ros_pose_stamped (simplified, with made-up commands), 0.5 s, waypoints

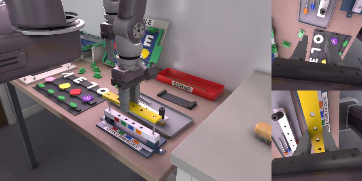R 253 -216 890, -1 0 -100, -100 -1 1, 31. L 382 -30 960, 1 -1 -100, -100 -1 -1, 44. Base. Camera -152 -597 1239, 66 58 -48, 66 -75 1
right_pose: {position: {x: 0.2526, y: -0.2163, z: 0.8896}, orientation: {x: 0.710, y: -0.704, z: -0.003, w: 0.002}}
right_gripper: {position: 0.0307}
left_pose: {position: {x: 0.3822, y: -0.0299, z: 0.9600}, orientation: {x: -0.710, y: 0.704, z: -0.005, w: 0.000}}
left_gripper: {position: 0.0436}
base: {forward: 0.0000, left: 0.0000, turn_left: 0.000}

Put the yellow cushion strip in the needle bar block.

right_pose: {position: {x: 0.2526, y: -0.2165, z: 0.8763}, orientation: {x: 0.707, y: -0.707, z: -0.001, w: 0.003}}
right_gripper: {position: 0.0242}
left_pose: {position: {x: 0.3826, y: -0.0295, z: 0.9601}, orientation: {x: -0.708, y: 0.706, z: -0.005, w: 0.001}}
base: {forward: 0.0003, left: 0.0002, turn_left: 0.000}
